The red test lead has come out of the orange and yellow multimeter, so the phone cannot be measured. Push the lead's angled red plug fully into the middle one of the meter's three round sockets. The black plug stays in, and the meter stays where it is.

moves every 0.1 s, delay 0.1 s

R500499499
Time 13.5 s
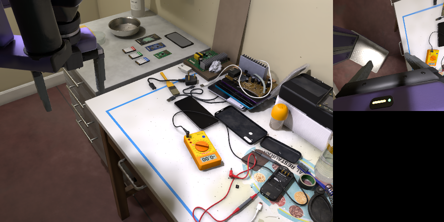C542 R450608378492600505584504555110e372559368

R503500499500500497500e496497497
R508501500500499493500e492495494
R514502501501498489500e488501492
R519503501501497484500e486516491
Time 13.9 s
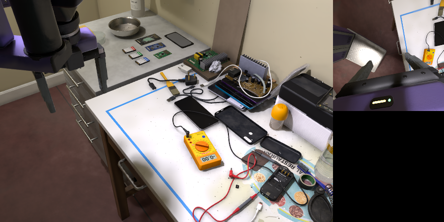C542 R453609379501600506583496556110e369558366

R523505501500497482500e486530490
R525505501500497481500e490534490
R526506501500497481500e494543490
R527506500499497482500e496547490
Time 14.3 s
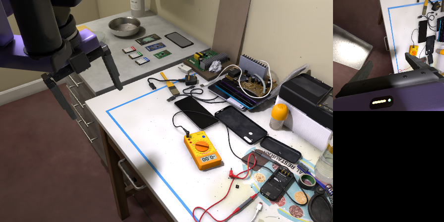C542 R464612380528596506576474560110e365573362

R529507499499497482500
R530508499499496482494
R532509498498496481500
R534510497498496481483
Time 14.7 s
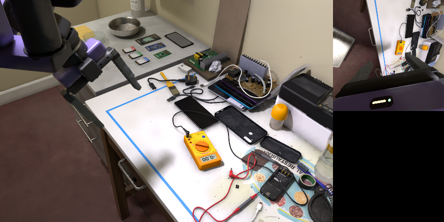C542 R477615380553585506563456565104e366593357

R537512497498496482500
R540514496497496483487e515546483
R543516495495495483500e520545483
R546518494494495484486
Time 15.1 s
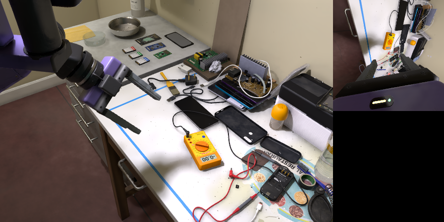C542 R497623378574566506543446572069e373613350

R547521492494495487500
R547523491494495491485
R547524492493494495500
R546525492492494500485
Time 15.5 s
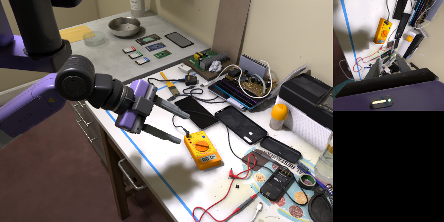C542 R515632375581558505532448579051e387629346

R543527491491494505500
R539527491491494510489
R533526492492494514500
R527522494494494517495
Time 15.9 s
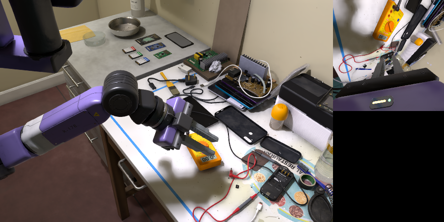C542 R534645371570571503531466589020e406629354

R521518495495494517500
R517515495496495517500
R513513496496495518500
R511512497497495518500e542473520
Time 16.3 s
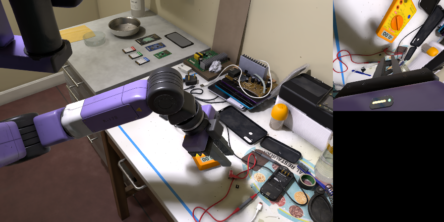C542 R541652370548587502531480593020e425620364

R510511498497496517500
R509510497497496518500
R507509497498496518500
R506508498499496518500
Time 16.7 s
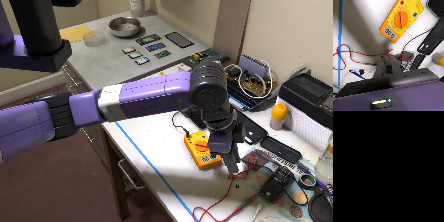C542 R545658369523597501529492595020e444610369

R505507499499497517500
R504506499499497515500
R502504499500498511500
R502502498500498508500
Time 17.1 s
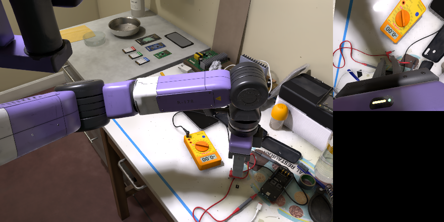C542 R547661369503600500526499596020e459603368

R501501499500499505500
hold
hold
hold
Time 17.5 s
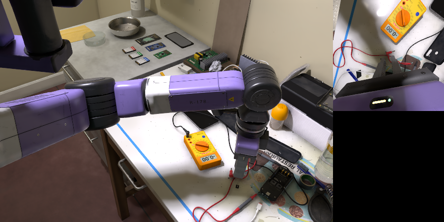C542 R547661369500600500526500597020e462601367

hold
R499498499
R499497498
hold
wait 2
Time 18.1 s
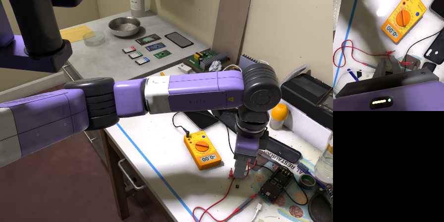C542 R547661369500600500526500597020e462601367

R500505499
R501511499
R501513499
R500510499
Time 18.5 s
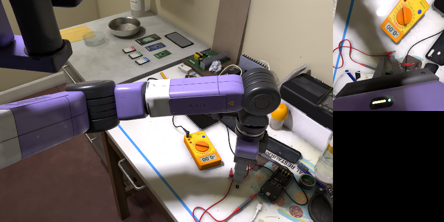C542 R548665369500600500526500597020e463603366

R499507499
R499504499
hold
hold
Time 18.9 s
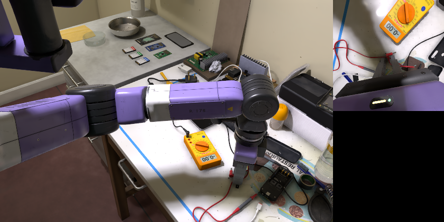C542 R547668368500600500526500597020e462604366

R500498499500500500480
hold
hold
hold
hold
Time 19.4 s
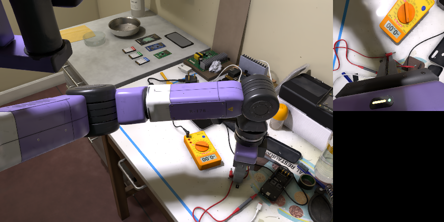C542 R548667368500600500526500597006e462604366

hold
R499494500
R499488500e500492504
R500483499
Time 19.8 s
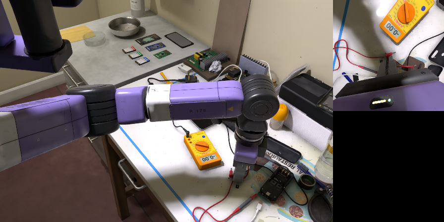C542 R547665369500600500526500597006e462603366

R500481499
R499487499
R499494499
hold
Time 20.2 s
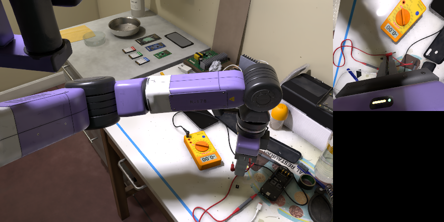C542 R547661369500600500526500597006e463601367

hold
R498494502502495498500
R497489505505488495500
R495484508507482492500
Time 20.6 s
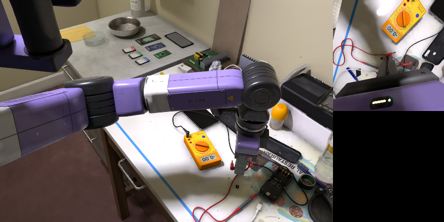C542 R547658370503600504517496598006e460602368

R493481510508478491500
R490481513508476490500
R489483514508475489500e478508504
R488483514507474488500
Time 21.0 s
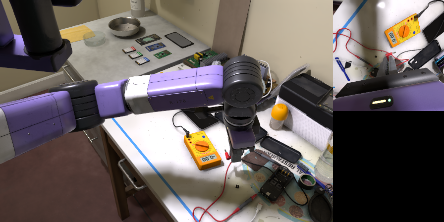C542 R543650376516596521475484596006e451605370

R487484515506474488500
R486485515505474488500
R485487515505474487500
R484488516505474486500
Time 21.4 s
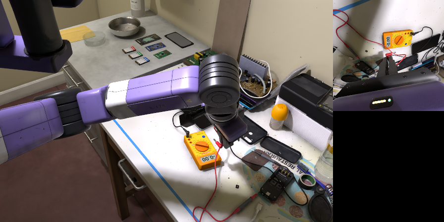C542 R537645382523591534442485580006e442612368

R484489516504474486500e484516493
R483490515504474486500e486515492
R483491514504474486500e488517489
R483492514503473485500e490519486
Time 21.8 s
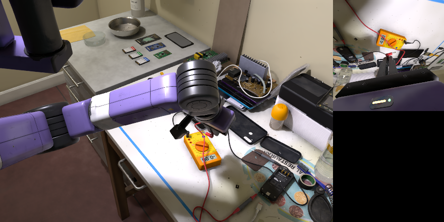C542 R530641389526584548414498550006e436619364

R484493513503473485500e493519485
R484495512503474485500e494519485
R485496510504474484500e496519484
R485497509504474484500e498519482
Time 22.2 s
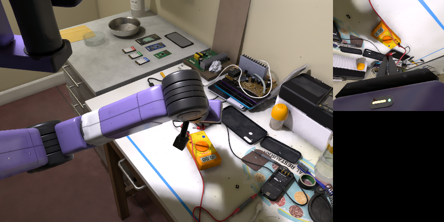C542 R524639395523576561403519513006e433628357

R486498508504474484500e501518482
R487499507504474484500e503516482
R488501505505475484500e505515482
R489502503506475485500e507514482
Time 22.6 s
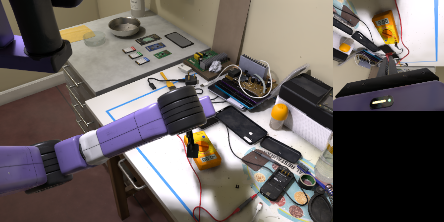C542 R518639398514567573412542478006e434635349

R491503502506475485500e509513483
R492503501507476485500e510511483
R493504500508477486500
R494505499509478486500e514513477
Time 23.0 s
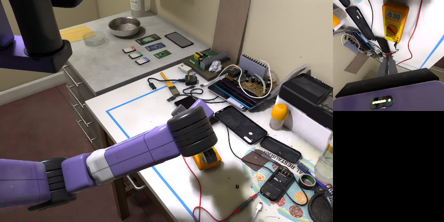C542 R514642399498557582441565453006e438640342

R495506499509478486500e517515471
R496507498511479487500e518514469
R497507497512479488500e518510472
R498508496513480488500e518507476
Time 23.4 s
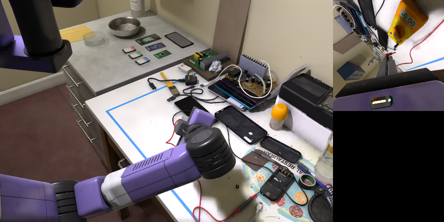C542 R512645398481545587471582451006e446646330

R498508496514481488500e517505480
R499509496515483489500e517503482
R499508497515484491500e518500486
R499507497514486492500e517498489
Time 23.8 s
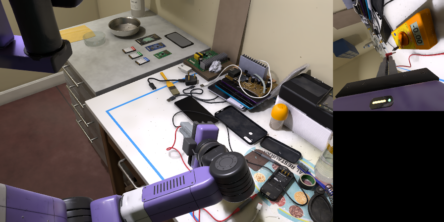C542 R512649397465532588494593464006e454647322

R500506497512489493500e515498492
R500504498509492495500e512498495
R500502499507495497500e509498496
R500501499504497498500
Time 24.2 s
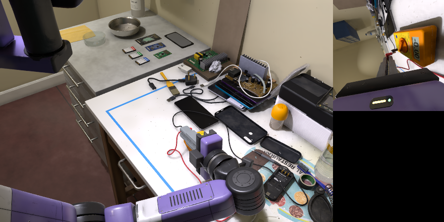C542 R512652397456522587505597478006e459646319

R500500499502498499500
hold
hold
hold
